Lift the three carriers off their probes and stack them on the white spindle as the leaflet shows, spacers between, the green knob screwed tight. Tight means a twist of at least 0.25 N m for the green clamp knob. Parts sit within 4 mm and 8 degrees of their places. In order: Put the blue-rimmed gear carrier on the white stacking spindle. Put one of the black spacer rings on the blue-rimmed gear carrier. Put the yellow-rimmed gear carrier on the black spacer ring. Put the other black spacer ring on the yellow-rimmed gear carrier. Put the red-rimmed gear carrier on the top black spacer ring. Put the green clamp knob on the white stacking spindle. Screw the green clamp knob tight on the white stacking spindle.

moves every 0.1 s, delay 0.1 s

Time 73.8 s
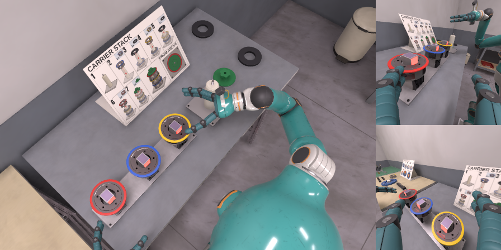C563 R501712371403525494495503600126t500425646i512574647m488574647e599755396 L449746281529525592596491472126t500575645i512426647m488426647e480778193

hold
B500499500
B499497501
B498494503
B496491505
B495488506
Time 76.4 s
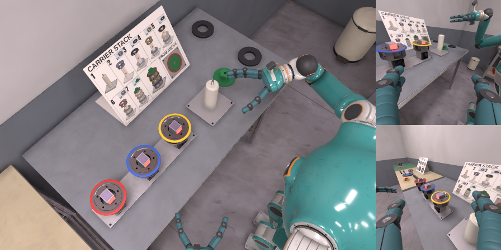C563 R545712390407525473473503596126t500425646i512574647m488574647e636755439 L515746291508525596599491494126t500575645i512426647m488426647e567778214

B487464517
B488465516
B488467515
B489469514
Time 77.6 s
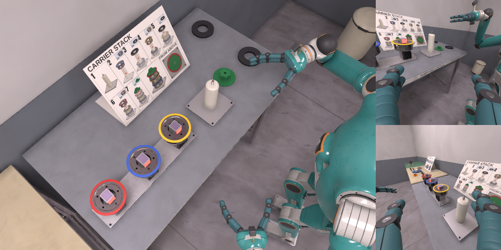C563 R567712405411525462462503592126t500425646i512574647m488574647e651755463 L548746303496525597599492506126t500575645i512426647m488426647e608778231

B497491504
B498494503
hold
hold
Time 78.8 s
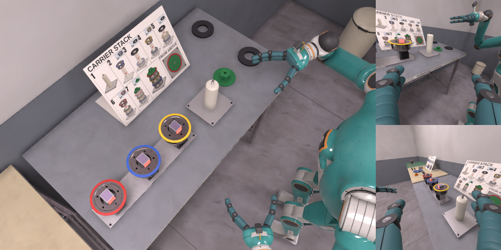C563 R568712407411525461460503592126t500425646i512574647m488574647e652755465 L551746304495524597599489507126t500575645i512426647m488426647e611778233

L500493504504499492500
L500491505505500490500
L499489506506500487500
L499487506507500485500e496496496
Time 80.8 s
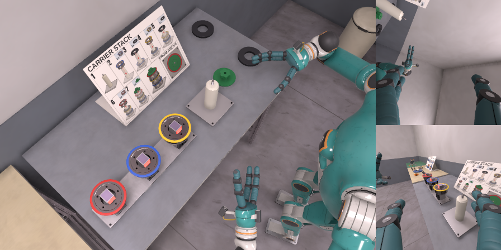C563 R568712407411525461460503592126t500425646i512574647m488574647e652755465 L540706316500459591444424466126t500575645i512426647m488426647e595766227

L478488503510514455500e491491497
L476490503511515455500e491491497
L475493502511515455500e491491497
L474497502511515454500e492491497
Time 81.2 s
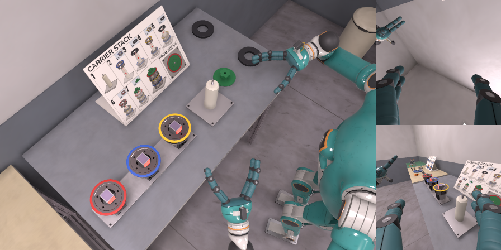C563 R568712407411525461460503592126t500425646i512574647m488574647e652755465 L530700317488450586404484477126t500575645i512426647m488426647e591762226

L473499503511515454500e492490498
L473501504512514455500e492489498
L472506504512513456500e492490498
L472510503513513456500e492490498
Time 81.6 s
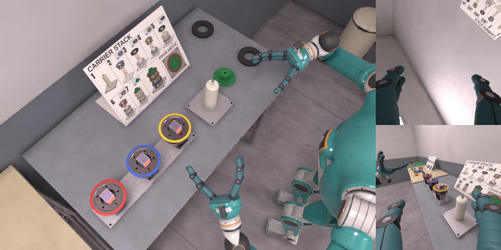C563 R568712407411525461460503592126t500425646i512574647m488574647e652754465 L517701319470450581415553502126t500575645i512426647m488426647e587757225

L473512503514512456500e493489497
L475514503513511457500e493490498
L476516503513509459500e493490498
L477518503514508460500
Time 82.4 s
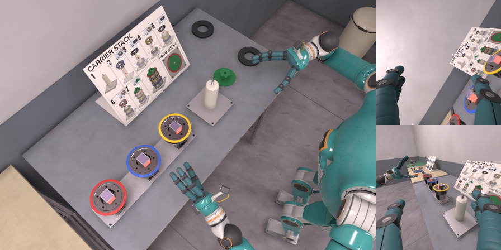C563 R568712407411525461460503592126t500425646i512574647m488574647e652755465 L495718321439476576531581550126t500575645i512426647m488426647e580748223

L487522500512501468500e495491500
L488522500512500470500e495488498
L490521499511499472500
L492521499510498474500
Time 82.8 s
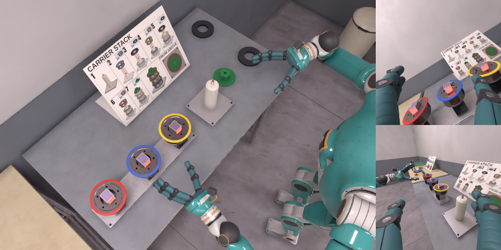C563 R568712407411525461460503592126t500425646i512574647m488574647e652755465 L489728321432493573562548562126t500575645i512426647m488426647e578744223

L493519499509498477500
L495518498509498479500e497493500
L496515498508497482500e497491499
L497514498506497484500e498494499
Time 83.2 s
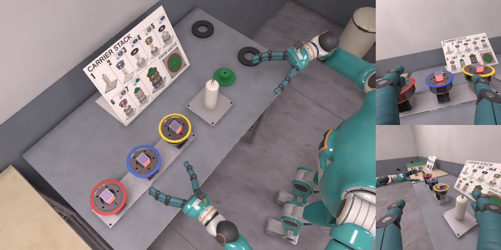C563 R568712407411525461460503592126t500425646i512574647m488574647e652755465 L487735320430505571570520568126t500575645i512426647m488426647e577742223

L497512498505498486500e498496500
L498509498504498489500e498496500
L499507499503498491500e499496499
L499506500502498494500e499498500
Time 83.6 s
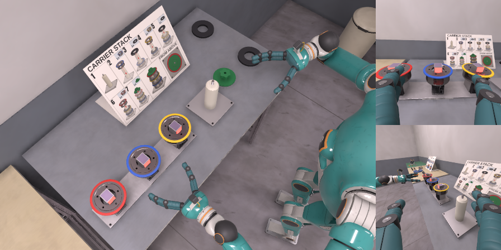C563 R568712407411525461460503592126t500425646i512574647m488574647e652755465 L486741319429514569569500572126t500575645i512426647m488426647e576740223

L499503500502499497500e499499500
hold
L500500499500500499500
hold
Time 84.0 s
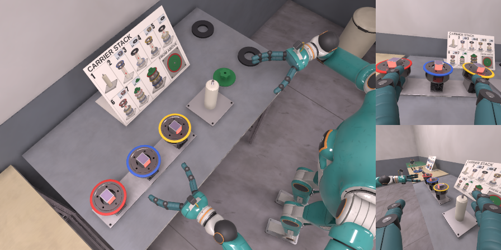C563 R568712407411525461460503592126t500425646i512574647m488574647e652755465 L485742319429515568569496573126t500575645i512426647m488426647e576739223

hold
L496506505
L492511509
L488515511
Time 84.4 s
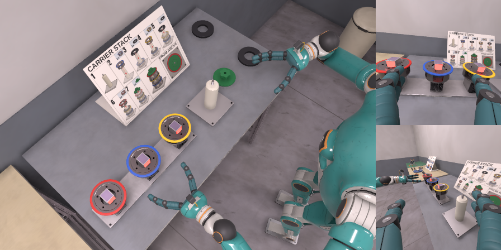C563 R568712407411525461460503592126t500425646i512574647m488574647e652755465 L484744321429516568569496573126t500575645i512426647m488426647e574741225

L486518511
L487517510
L490513508500500501500
L495508504
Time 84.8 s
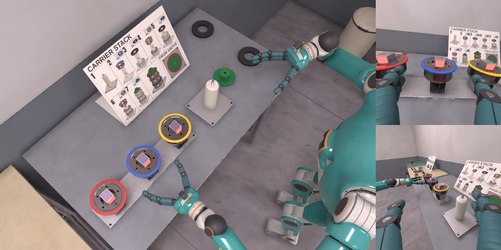C563 R568712407411525461460503592126t500425646i512574647m488574647e652755465 L478751325429515568569497573126t500575645i512426647m488426647e570747230

hold
hold
L500499500
hold
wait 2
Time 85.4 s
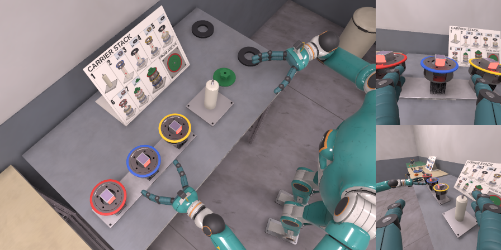C563 R568712407411525461460503592126t500425646i512574647m488574647e652755465 L478752325429515568569497573126t500575645i512426647m488426647e570748231

L495504505
L489508511
L483512516
L479513520
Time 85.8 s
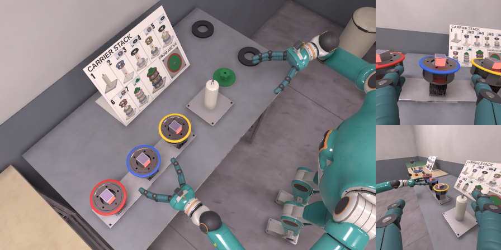C563 R568712407411525461460503592126t500425646i512574647m488574647e652755465 L474755330429515568569497573126t500575645i512426647m488426647e566750236

L477511522
L477508522
L480505519
L483504516
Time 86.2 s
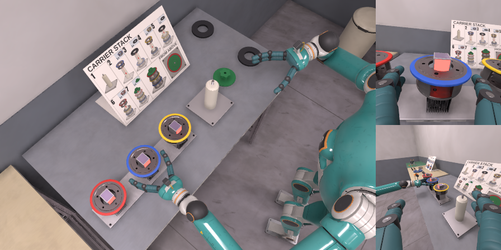C563 R568712407411525461460503592126t500425646i512574647m488574647e652755465 L464759339429515568569497572126t500575645i512426647m488426647e558752246

L488503511
L493501506
L497501503
hold
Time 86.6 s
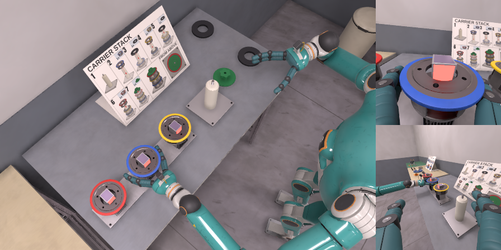C563 R568712407411525461460503592126t500425646i512574647m488574647e652755465 L460759343429515568569497572126t500575645i512426647m488426647e555752251

hold
hold
R496502510500503499500 Lt500492500i500509500m500509500
R491505522500506498500 Lt500488500i500512500m500512500
R486509533501509497500 Lt500489500i500511500m500511500
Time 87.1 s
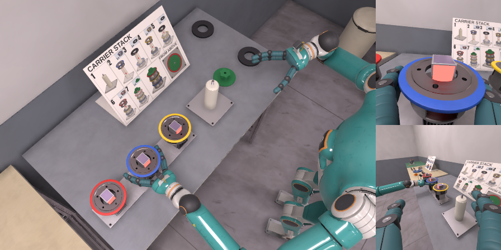C563 R567712408411525463462503593126t500425646i512574647m488574647e652755465 L460759343429515568569497573126t500574646i512428647m488428647e555752251

R483512541501512496500 Lt500491499i500511499m500511499
R483514545501513496500 Lt500493500i500511500m500511500
R484515545501513496500 Lt500503500i500511500m500511500
R484517545501513496500 Lt500507500i500512500m500501500
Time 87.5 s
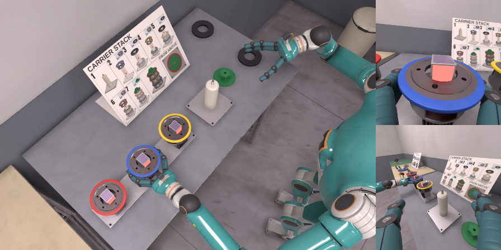C563 R561718426408531478478504597126t500425646i512574647m488574647e657755467 L460759343429515568569497572101t500562645i512444647m488443647e555752251

R484518545501513496500 Lt500496501i500503500m500504500
R485519545501514496500 Lt500480503i500512501m500513501
R485520544501514496500 Lt500466501i500521500m500523500
R485521544500513497500 Lt500466500i500526499m500526499
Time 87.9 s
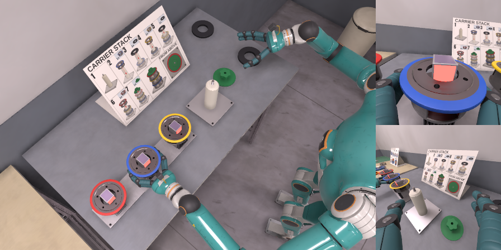C563 R553727449407538499500503600126t500425646i512574647m488574647e659756467 L460759343429515568569497573098t500562646i512447647m488446647e555752251

R485521544501513497500 Lt500465498i500530497m500530498
R486522543501513496500 Lt500465498
R486522543501514496500
R486523543501514496500
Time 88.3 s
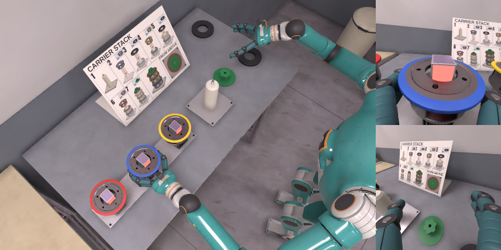C563 R547736467411542515517502598126t500425646i512574647m488574647e658757466 L460760343429515568569497573097t500561646i512448647m488446647e555752251

R486524543501513496500 L501499499
R487525542501513496500 L501493499
R487525541501514496500 L500485500
R487526541501514496500e484498495 L500471500
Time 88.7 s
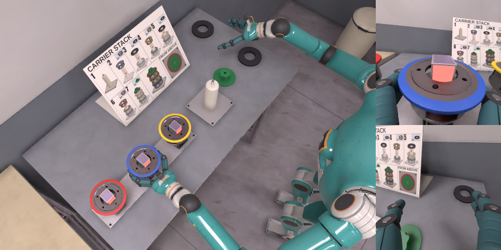C563 R541749489420548535539498592126t500425646i512574647m488574647e651758464 L460759342428516568568497573097t500561645i512448647m488446647e555751250

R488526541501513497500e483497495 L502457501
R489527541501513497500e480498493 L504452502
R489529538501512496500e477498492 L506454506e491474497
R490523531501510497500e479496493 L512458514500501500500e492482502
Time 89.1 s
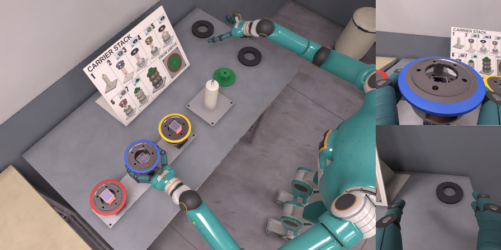C563 R536760505430552549554495584126t500425646i512574647m488574647e645757462 L460745343428515568569497573097t500561645i512448647m488447647e553744249

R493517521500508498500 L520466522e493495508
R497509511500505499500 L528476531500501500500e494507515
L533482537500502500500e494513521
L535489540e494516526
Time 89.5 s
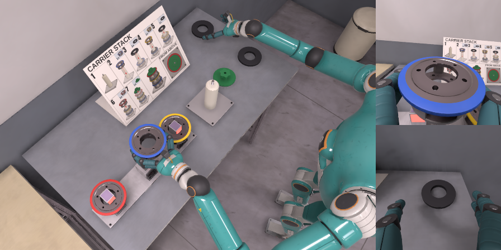C563 R533767515438554557563492577126t500425646i512574647m488574647e638755459 L468731352429516569569497572097t500561645i512448647m488446647e550742252

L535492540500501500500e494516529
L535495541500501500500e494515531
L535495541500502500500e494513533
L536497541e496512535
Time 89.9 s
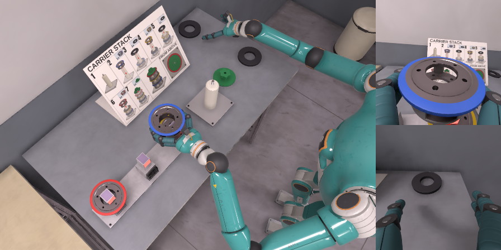C563 R533768515438554557564492577126t500425646i512574647m488574647e638755459 L485727372431516570571497571097t500561645i512448647m488447647e547750269

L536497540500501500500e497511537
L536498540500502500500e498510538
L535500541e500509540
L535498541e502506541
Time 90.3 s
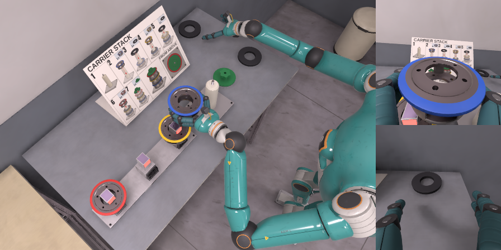C563 R533768515438554557564492577126t500425646i512574647m488574647e638755459 L501727390432516572572497569097t500561645i512448647m488447647e546755286

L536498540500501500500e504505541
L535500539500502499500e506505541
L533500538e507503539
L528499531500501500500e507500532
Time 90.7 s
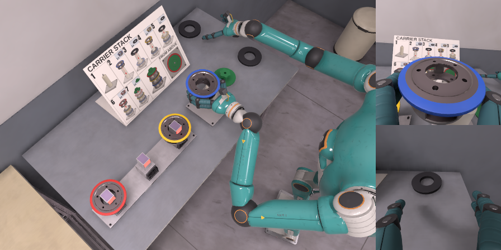C563 R533768515438554557564492577126t500425646i512574647m488574647e638755459 L516727408433516573573497568097t500561645i512448647m488447647e549757305

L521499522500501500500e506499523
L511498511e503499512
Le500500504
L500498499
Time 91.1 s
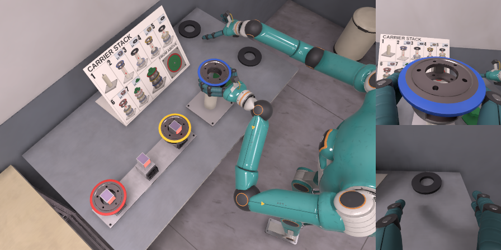C563 R533767515438554557564492577126t500425646i512574647m488574647e638755459 L524728417434516573574497567097t500562645i512448647m488447647e551757311

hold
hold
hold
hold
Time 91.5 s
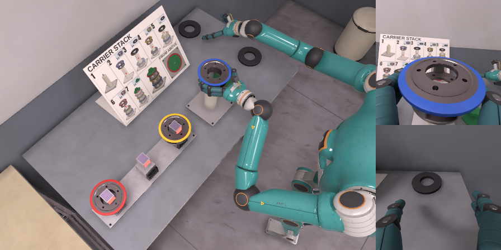C563 R533767515438554557564492577126t500425646i512574647m488574647e638755459 L524728416434516574574497567097t500562645i512448647m488447647e551758311

L502499501 B501500501
L506498503500501500500 B503500505
L511498505500502500500 B505499510
L514498507500503500500 B507498514
L517498509500503500500e502499506 B509497517
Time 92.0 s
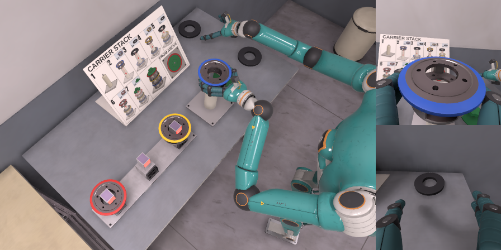C563 R529767514437554556563492578126t500425646i512574647m488574647e635755460 L524728416434516573574497567097t500562645i512448647m488447647e551758311

L518498510500504500500e502498507 B510497518
L518498510500504500500e502499507 B510498518
L517499508500503499500e502500507 B509498516
L514497506500502500500e501499506 B508498513
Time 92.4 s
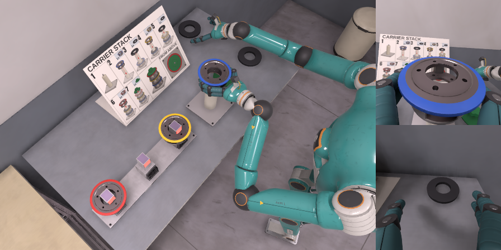C563 R517768510434554553558492581126t500425646i512574647m488574647e625755461 L524728417434516573574497567097t500562645i512448647m488447647e550758311

L510497505500502500500 B505499509
B502500505
L502497499
hold
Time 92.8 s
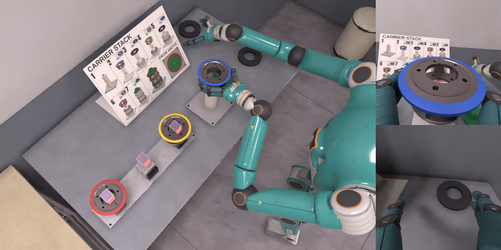C563 R509768507433554551556492583126t500425646i512574647m488574647e619755461 L523728416434516573574497567097t500562645i512448647m488447647e550758311

hold
hold
hold
hold
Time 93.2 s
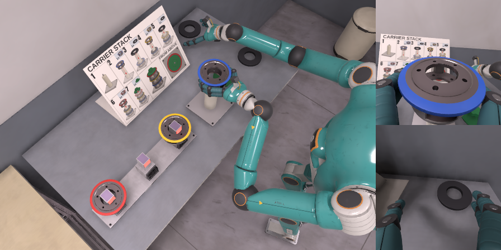C563 R510767507433554551556492583126t500425646i512574647m488574647e619755461 L523728416434516573574497567097t500562645i512448647m488447647e550758311

R503502508500498500500 L501504500
R505506517500496501500 L500510501499500499500
R506510525501494501500 L500516502498500498500
R505512530501493501500 L501518502
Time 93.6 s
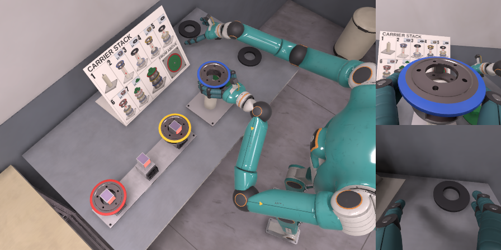C563 R511770513430553547551492585126t500425646i512574647m488574647e622754463 L523732417434518573574497567097t500562645i512448647m488447647e551760311

R499514530500495501500 L501520500e505510493
R491515525500496500500 L500520499e505509492
R486514518 L500523499e507512492
R485512512500499500500 L501527500e509514492
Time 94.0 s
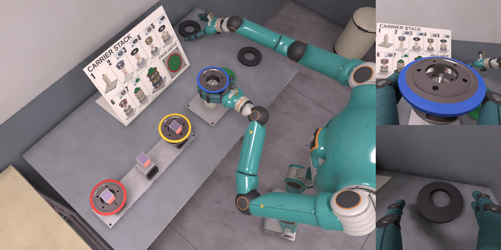C563 R508777525427553543546492588126t500425646i512574647m488574647e616748463 L523743417434518573574497567097t500562645i512448647m488447647e554765308

R488509507 L501531500e510515491
R493504504 L500532499e511515491
R497503501 L501535499e512516491
L501534500e513515493
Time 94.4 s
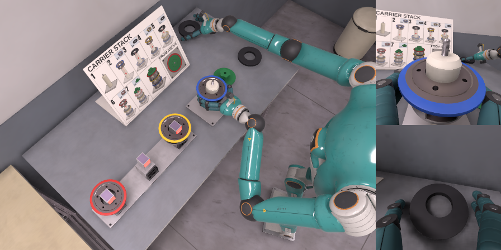C563 R504779527426553542545492589126t500425645i512574647m488574647e609744460 L523758417434518573574497567097t500562645i512448647m488447647e559773304

L501532500e513513494
L500530500e513512495
L500525499e515514497
L501519499e517515499
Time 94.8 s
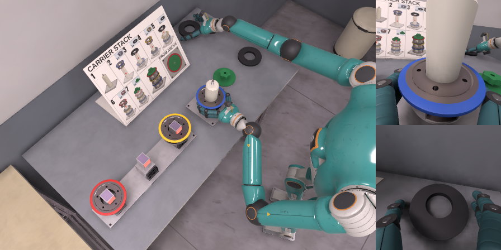C563 R504779527426553542546492589126t500425645i512574647m488574647e609744460 L523771417434518573574497567097t500562645i512448647m488447647e564777302

R500500500501500500500 L501511500
L500505500
L500504500
hold
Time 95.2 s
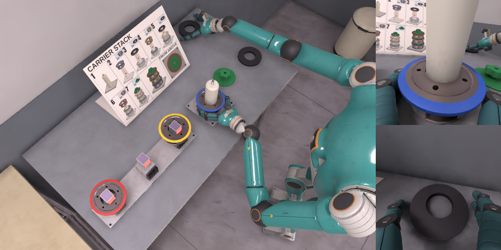C563 R504779527426553543545492589126t500425645i512574647m488574647e609744460 L523775417434517573574497567097t500562645i512448647m488447647e569781302

hold
R501501500t500508500i500492500m500492500 L500502500t500482502i500515500m500515500
R502501500t500512500i500488500m500488500 L500500500t500501500i500500501m500500501
Rt500512500i500489500m500489500 Lt500502500i500499500m500499500
Rt500512500i500490499m500490499 L500500500t500502500i500497500m500497500
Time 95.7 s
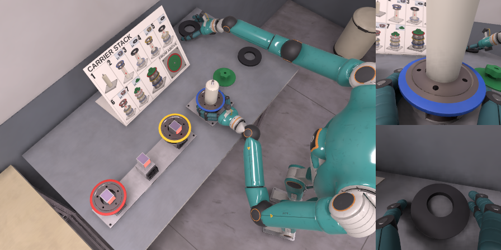C563 R505779526426552542546492589117t500431645i512564647m488565647e610745460 L523775417434518573574497567100t500563645i512447647m488446647e569781302

Rt500510501i500490500m500504500 Lt500503500i500497500m500497500
Rt500509501i500496500 L500500500t500505500i500491500m500492500
Rt500497501m500502500 Lt500511500i500483500m500483500
Rt500508503i500493501m500486502 Lt500507501i500487500m500482499
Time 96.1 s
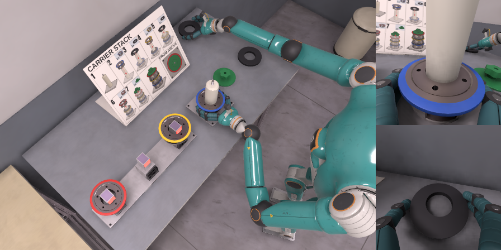C563 R505779526426552542545492589106t500438646i512556647m488567647e610745461 L524775417434518573574497567115t500570645i512437647m488437647e569781302

Rt500521503i500482501m500475502 Li500489500m500484498
Rt500533501i500475500m500470501 Lt500501500m500487496
Rt500532500 Li500497500m500491497
R500500501t500535497i500484497m500465499 L501500499m500499500
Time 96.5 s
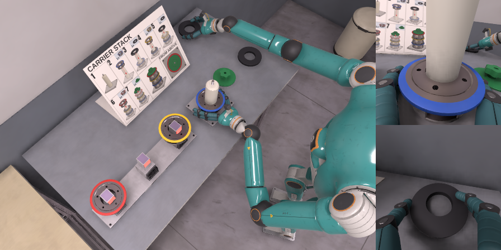C563 R505779526426552542545492589092t500441647i512537648m488563647e610745461 L523775417434518573574497567126t500574646i512426647m488420645e569781302

R501494501t500532497m500465499 L506498494m500506502
R501485500501499500500t500523498i500500499m500468500 L513496486m500508503
R501471496500495500500t500512500i500509501m500471502 L521494478e507506480
R503462490500492500500t500507500i500513501m500474502 L524493472e508507476
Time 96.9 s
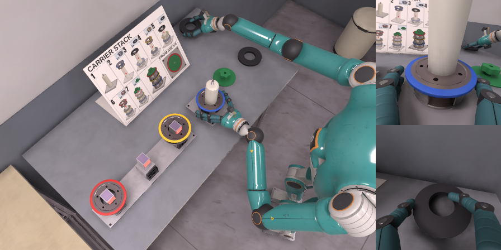C563 R505775526426553541544492589085t500445646i512528645m488567645e611745462 L528774412434518573574497567126t500575645i512426647m488425646e570783299

R504457482501490500500t500506500i500512501m500478502 L521491468500499500500e508507474
R506459475500489500500t500505500i500509500m500481502 L515490465500498500500e507505473
R507459469500488500500t500505500i500507500m500483502 L502485462501496501500e503500472
R508464464500488500500t500505501i500505500m500485502 L489483459501495501500e498496471
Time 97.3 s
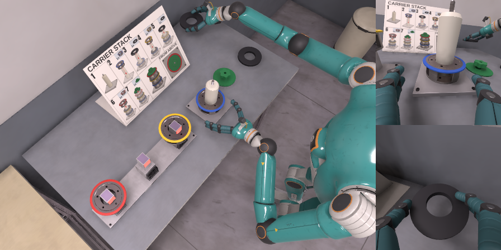C563 R507757517420552530530491595095t500440645i512541647m488563645e618743467 L535769397433518572573496569126t500575645i512426647m488425647e573785287

R508468460500488500500i500504500m500487502 L480482459500494500500e494492471
R508472457499487500500t500506501i500503500 L475482460500494500500e492489473
R509474456499487500500t500506501i500503500m500489501 L472481462501494501500e491487474
R509478454500487500500i500502500 L470483463501493501500e491486475
